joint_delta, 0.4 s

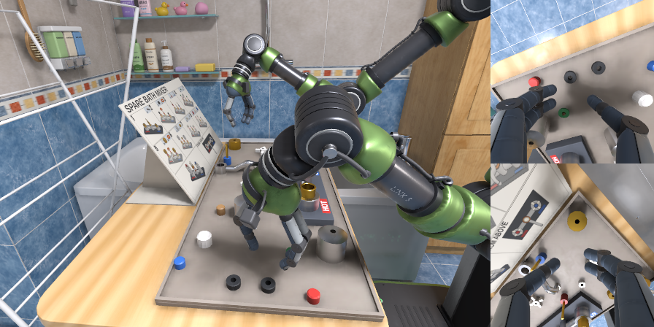R joints 10 38 85 33 -97 134, 692 -264 132, 0 0 -100, -67 -74 0, 35, tips 0 -27 145, 12 26 147, -12 26 147. L joints 14 17 111 25 -94 150, 572 297 81, 0 -2 -100, 91 -42 0, 45, tips 0 31 145, 12 -31 146, -12 -31 146. Torso joints 533. Base. Camera 567 650 406, 11 -90 -43, -99 -11 -3

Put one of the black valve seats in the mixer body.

R500500500500500500501t500500500i500500500m500500500 L512488474491541489501t500502500i500500500m500500500 B500500500
